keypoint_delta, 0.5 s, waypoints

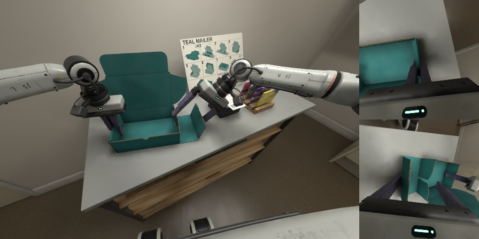R 29 362 353, -65 75 -11, -74 -66 -12, 121. L -250 391 304, 0 100 1, -98 0 -17, 9. Base. Head -10 46. Camera 420, 0 72 70, 100 0 0

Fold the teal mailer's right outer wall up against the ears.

R473470496466489494495471499 L499504500510500500494500497 B500500500 E501500
